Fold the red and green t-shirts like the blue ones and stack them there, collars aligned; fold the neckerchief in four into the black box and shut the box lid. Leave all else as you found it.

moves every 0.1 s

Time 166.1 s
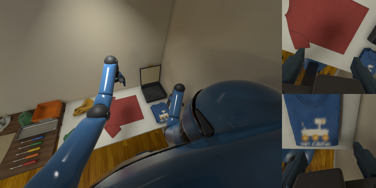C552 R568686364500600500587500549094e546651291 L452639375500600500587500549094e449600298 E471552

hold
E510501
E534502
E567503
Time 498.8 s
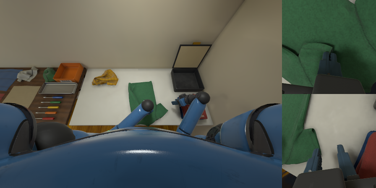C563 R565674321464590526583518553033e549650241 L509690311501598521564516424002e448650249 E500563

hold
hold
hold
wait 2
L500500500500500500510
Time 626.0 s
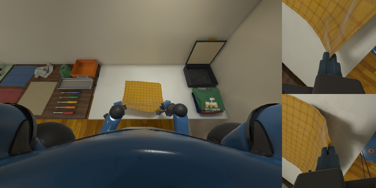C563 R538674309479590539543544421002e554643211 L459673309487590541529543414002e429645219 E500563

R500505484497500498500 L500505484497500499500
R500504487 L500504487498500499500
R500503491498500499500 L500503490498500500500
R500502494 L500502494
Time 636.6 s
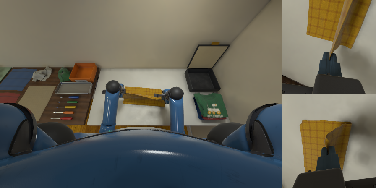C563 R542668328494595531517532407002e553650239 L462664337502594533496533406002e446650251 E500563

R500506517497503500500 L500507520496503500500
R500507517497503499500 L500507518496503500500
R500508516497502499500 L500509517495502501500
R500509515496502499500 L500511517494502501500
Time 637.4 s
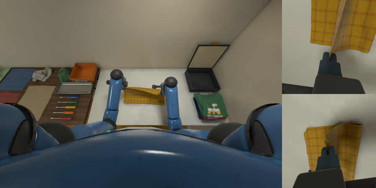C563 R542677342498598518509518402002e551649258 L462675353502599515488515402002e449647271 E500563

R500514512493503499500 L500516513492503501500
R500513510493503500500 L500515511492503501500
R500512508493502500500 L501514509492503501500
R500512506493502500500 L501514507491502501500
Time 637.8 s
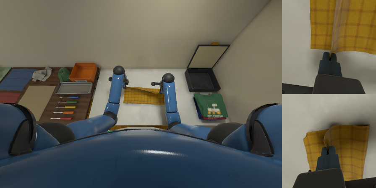C563 R542684347499600507505507400002e550648267 L462682358501600502483502401002e450643281 E500563

R500512506492502500500 L500514507489502502500
R500512506491502499500 L500514507488502502500
R500512505490501499500 L500514506488501502500
R500512505491501500500 L500513505489501503500
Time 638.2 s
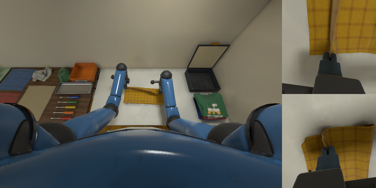C563 R542689350500600493503493400002e549645275 L462689361498599484481484403002e451638292 E500563

R500510504492501500500 L500511504490502503500
R500508503493501500500 L500509503491502502500
R500505502495501500500 L500506502494501501500
R500503501497501500500 L500504501496500501500
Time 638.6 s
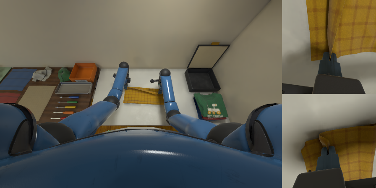C563 R542693351500598482501482402002e549643282 L462693363494596471480471407002e453631301 E500563

hold
hold
hold
hold
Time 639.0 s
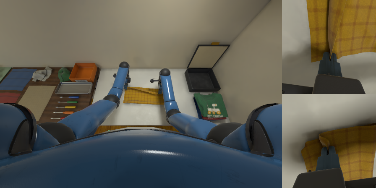C563 R542694351500598481501481402002e549642283 L462694363494595470480469407002e453630302 E500563

R500500502500499500500
R500500504499498500500 L500500501
R500500507499497500500
R500500509500496500500
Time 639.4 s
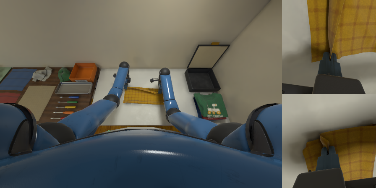C563 R542694353500598480503480402002e549641285 L462694363494595470480469407002e453630302 E500563

R500499510500495500500
R500499511499495500500 L500499500
R500499510499497500500 L500499501
R500500508500498500500 L500500501
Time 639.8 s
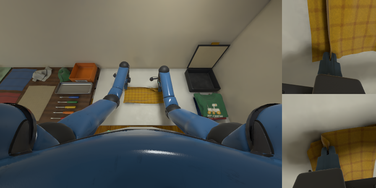C563 R542694358502598479510479403002e548639290 L462694364494595470480469407002e453630303 E500563

hold
hold
hold
hold
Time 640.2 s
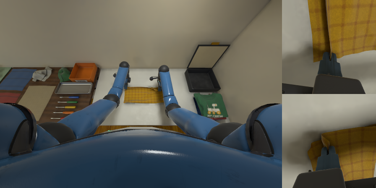C563 R542694359502598480511480403002e548638291 L462694364494595470480469407002e453630303 E500563

hold
R500500502500500500510 L500500501500500500510
R500501503500499500514 L500500502500500500514
R500501504 L500501503
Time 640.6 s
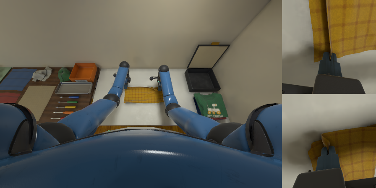C563 R542694360502598480511480403003e548638292 L462694364494595470480469407002e453629303 E500563

R499501504 L500501504
R500501504 L500501506
R500500505 L500501506
R500500508 L500500507
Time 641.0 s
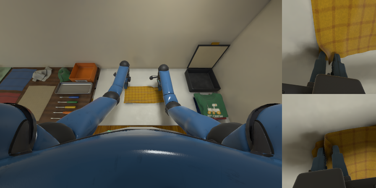C563 R542694362502598480511480403016e548637294 L462695367494595470480469407016e454627306 E500563

R500500510 L500500508502500499500
R500499511501500500500 L500499509503500499500
R500499511502500500500 L500499509504500499500
R500499511503500500500 L499499509505500499500
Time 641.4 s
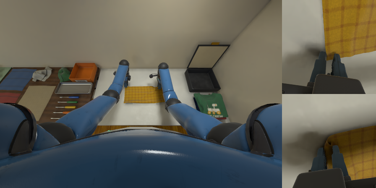C563 R542694367502598482511481402016e548634298 L462694371495597474480474406016e453625308 E500563

R500500509503501500500 L499500507505500499500
R500500508503500500500 L499500506506500499500
R500499506504500501503 L499500504507500499503
R500496503505499501500 L498497502507499499500
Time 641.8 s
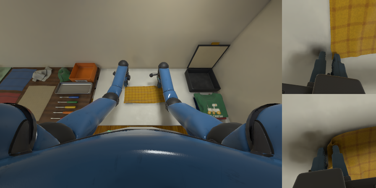C563 R542694370501599487511487402016e548633298 L461694373497599483479483404016e453628305 E500563

R500493501507498501504 L498493500508498499505
R500489500509497501500 L497488498510496499500
R500485500510496501506 L495485498511494499500
R500482500510495502500 L494483498511492499500
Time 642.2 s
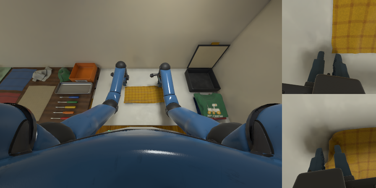C563 R542689370500600501517501401023e548638292 L459689373499600499487499401021e451635296 E500563

R500482500509494502500 L494483498510491499504
R500485500507493501500 L493485498508491498500
R500488501505492501503 L493487497506491498500
R499491502502489500500 L492491494504489497500
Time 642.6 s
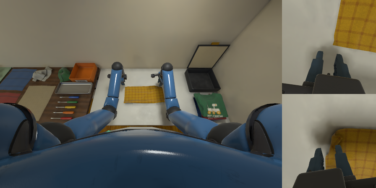C563 R542682371497599510528511405026e549641287 L457682372501599511501511401025e449640288 E500563

R497493503501486499500 L492494492502488496500
R496495503501485499500 L493496491501488496500
R495497502500485499500 L493497490501489496503
R495497502500486499500 L493497489501490496500
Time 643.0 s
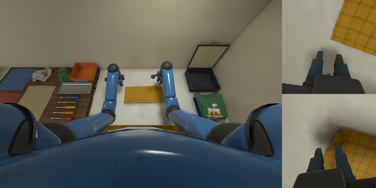C563 R540681372496599510547511412026e549640288 L454681368505599513518512402025e447642283 E500563

R495497502501486499500 L494497489501491496500
R495497502501485498500 L494497489501490496500
R495497502501484498500 L493498488501489495500
R494498502500483498500 L493498488501489495500
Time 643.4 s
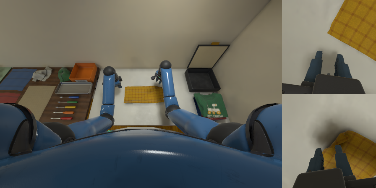C563 R538679373496599511569510428026e548639289 L450680362510598516536512407028e445645277 E500563

R494498502500483499500 L493498487501489496500
R494497503501483499500 L494498487501490496500
R495498502501484498503 L494498487501490495500
R495498502501484498500 L494498488501490495500
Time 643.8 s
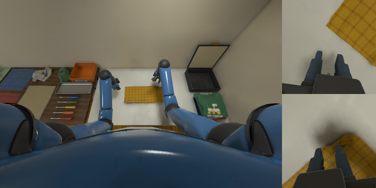C563 R535679374496599510585509448026e547638291 L447679357514597520551511415028e443647270 E500563

R494498502501484499500 L494498488501490496500
R494498502501486499500 L494498489501491496500
R495498502501487499500 L495498490501492496500
R496498502501488499500 L496499490500492497500
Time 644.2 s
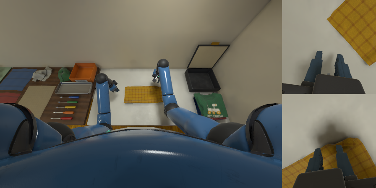C563 R533678375495599511594508468029e546638291 L445678352517596524563508423028e443648264 E500563

R496499502501488499500 L496499490500492497503
R496499501501489499500 L496499491501493497500
R496499501501491499500 L496499493501495498500
R498499501501495500500 L498499496500497499500
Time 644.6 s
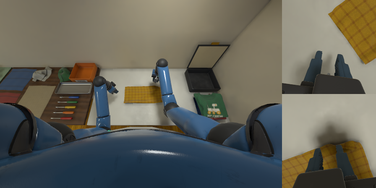C563 R531677376495599512598507483029e545638292 L443677349518595526570507429031e443649259 E500563

hold
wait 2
L500500500
hold
hold
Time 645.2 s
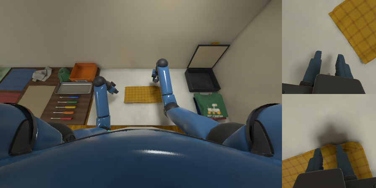C563 R531677376495599512598507483029e546638292 L443677348518595526570506429031e443649259 E500563

R499499499500497500500 L500500498500499499500
R497499499499494499503 L501500496501497499500
R494499499499490499500 L502500493501495499500
R492499499499486499500 L503500490501494498500
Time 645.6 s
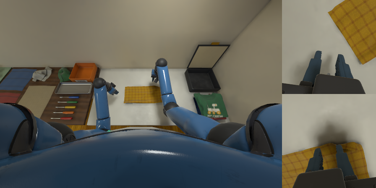C563 R529677375494599510600506495032e545637292 L444678346518594528574506433031e443650256 E500563

R492499499499486499500 L503500491500494498500
R494499499499488499500 L503501492500494499500
R494499499499488499500 L503501493501494499500
R494499499499488499500 L502501493501495498500
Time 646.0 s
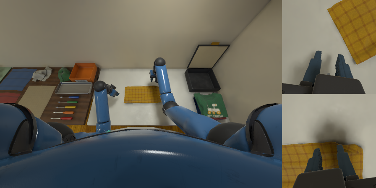C563 R526677375494600507599505514032e544636294 L445678343517594530580504440031e444650251 E500563

R493499499499488498500 L502500492500495498500
R492499499499487498500 L503501492500494499500
R492499499499486499500 L503501492501494499500
R493499499499486499500 L503500492501494498500
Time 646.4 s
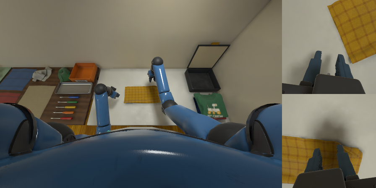C563 R523677375495600505594503534032e542635295 L447678339517593533585503448031e445650246 E500563

R493499499499486499500 L503501492500494498500
R492499499499486499500 L503501493501495499503
R491499499500485499500 L503501493501495499500
R491499498500485499500 L503501493500494498500
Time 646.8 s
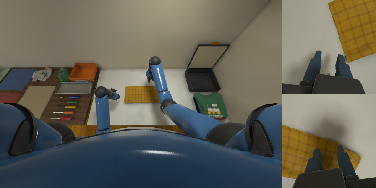C563 R519676374496600503584502554032e540634296 L448679336516592535589501455031e445650241 E500563

R491499498499485498500 L503500493500494498500
R491499499499485498500 L503500494501495499500
R492499499499486499500 L503501494501495499500
R492500499499486499500 L503501495501495499500
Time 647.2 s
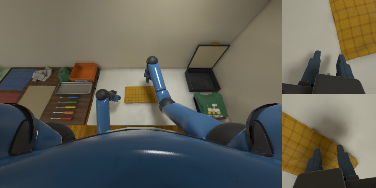C563 R515676374498600501570501572032e538633297 L449679333515592537593500463034e445650236 E500563

R492500499500486499500 L503501497500496499500
R492499499500486499503 L503501497500497499500
R492499499500487499500 L503501498500497500500
R492500499500487499500 L503501498501497500500
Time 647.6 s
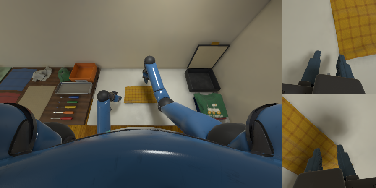C563 R512676373500600500553500585032e536632298 L451680332513592538595500468034e445649234 E500563

R492500498500487499500 L503501499501497500500
R491499498500487499500 L503502499
R491499499500486499500 L503502499500498499500
R492500499500486499500 L503502500500498499500
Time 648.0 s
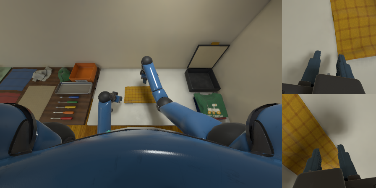C563 R508676373501600500534499594035e534632298 L452681332513591539596499471034e445649232 E500563

R491500499500485500500 L503502500500498500500
R491501499500484500500 L503502500500498500500
R491501499500484499500 L503502500501498500500
R491500499500484499500 L504502500501498500500
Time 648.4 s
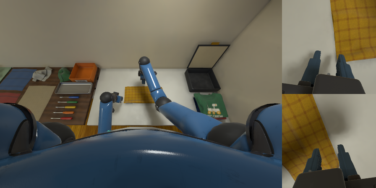C563 R504677372502600500510499600035e532631298 L453682332511591540597499474034e444649232 E500563

R490500499501484499500 L504502500500498500500
R490501498501483499500 L503502500500498500500
R490501498500483499500 L503503500501498500500
R491501499500484499500 L504503499
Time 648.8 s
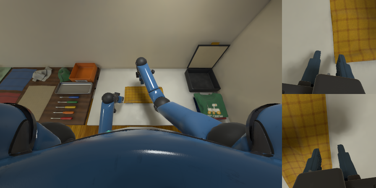C563 R499677372503600502484499599035e530630298 L455683332510591541597499477034e443649231 E500563

R494500499500490500500 L502501499500499500500
hold
hold
hold
R496500500500497500500 L502501500
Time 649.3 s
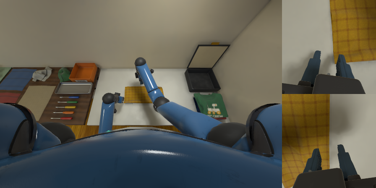C563 R498677371503600502478499598035e529630298 L455683332510591541598499478034e443649230 E500563

R492501499500493499500 L503502500500499500500
R490502498501490499500 L502503500
R489502498501489499500 L502503500501499500500
R489501498500489499500 L503502500
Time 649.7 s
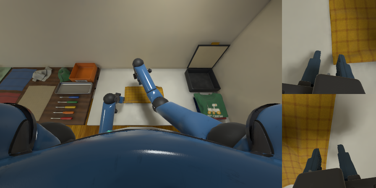C563 R494678371504600503465498594035e527630298 L456684332509591541598500479034e443649230 E500563

R489501499500489500500 L503502500500498500500
R487502498500488500500 L503503500
R486503498500486499500 L504503500500499500500
R486503498501485499500 L503503500501499500500
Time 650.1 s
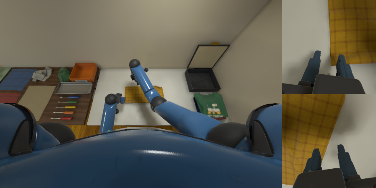C563 R489679370504600504448499585035e524628298 L458686332508591542598500481034e442649230 E500563

R485502497501486499500 L503503499501498499500
R485502497500486499500 L503503499
R485502498500485500500 L503503500500499500500
R485503498501485500500 L503503500
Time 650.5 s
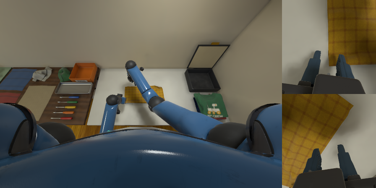C563 R482680369504600505430499571035e521627298 L459687332508590543599499484034e442649230 E500563

R486503498501486499500 L503502500500499500500
R487503498500487499500 L502502500
R488503498500488500500 L502501500501499500500
R489503498501488500500
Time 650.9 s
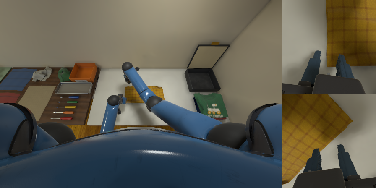C563 R476682368504600507417500555035e518626298 L460688332507590543599499485034e441649229 E500563

R489503498501488500500 L501500500500499500500
R490503499500489500500
R491503499500490499500
R491504498501490499500
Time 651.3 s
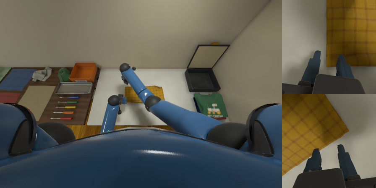C563 R472683368504600508408500540035e516625298 L460688332507590543599499486034e441649229 E500563

R491504498501490500500
R491505498501490500500
R491505498501490500500
R491505499501490500500
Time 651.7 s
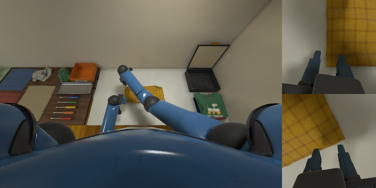C563 R468685367503599510403500525035e514624297 L460688332507590543599499486034e441649229 E500563

R491505499501490500500
R489507498501488500500
R488508497501486500500
R489506498501488500500
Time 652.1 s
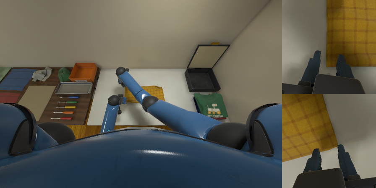C563 R463688366501599512400500507035e512623297 L460688332507590543599499486034e441649229 E500563

R493505499501492500500
hold
R500500500500499501500
hold
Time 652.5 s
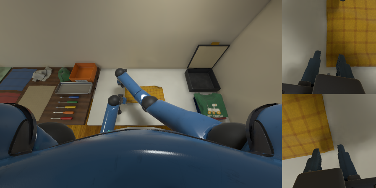C563 R461690366500599512400500499035e511623297 L460688332507590543599499486034e441649229 E500563

R500500500
hold
L500501500
R500502500 L501503500
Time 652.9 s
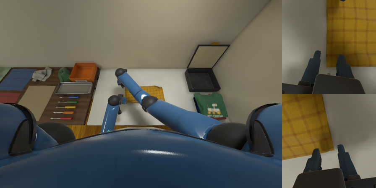C563 R461690366499599512400499499035e511623297 L460689332507590543599499486034e441649229 E500563

R500504500 L501504500
R501507500 L502507500
R501509500 L503511500
R501511500 L503512500
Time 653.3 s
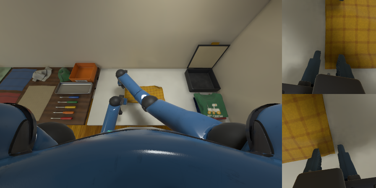C563 R461694366499599512400499499035e511622297 L461693332507590543599499486034e441649229 E500563

R501510500 L502511500
R501508501 L502508500
R500505500 L502506500
R500502500
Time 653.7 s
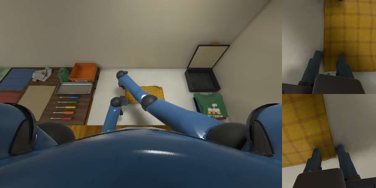C563 R461697366499599512400499499035e511622298 L462696333507590543599499486034e441649229 E500563

L500501499
R500500500500500500494 L500501499500500500495
hold
L500501500
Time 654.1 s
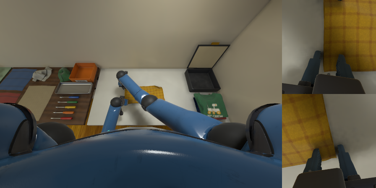C563 R461697366499599512400500499035e511622298 L462696332507590544599499486034e441649229 E500563

hold
hold
hold
R500500500500500500494 L500501500500500500496
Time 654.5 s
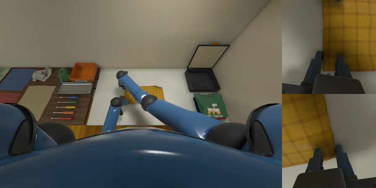C563 R461697366499599512400500499023e511622298 L462696333507590544599499486025e441649229 E500563

hold
R501500500 L500501500499500500497
hold
L499501500500500501500
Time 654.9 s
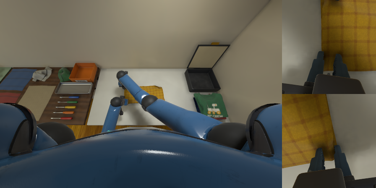C563 R462697366499599512400500499023e511622298 L462696333507590543599499486022e441649229 E500563

R500500500500500500496 L499501500500500501497
L500501499
hold
L500501500
R500500500500500500494 L500501500500500500494
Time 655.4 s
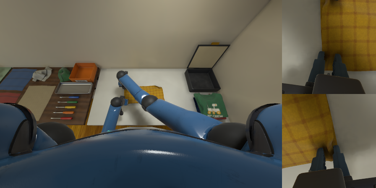C563 R462697366500599512400500499019e511622298 L462696332507590543599499486019e441649229 E500563

hold
R501500501
L500501500
R500500500
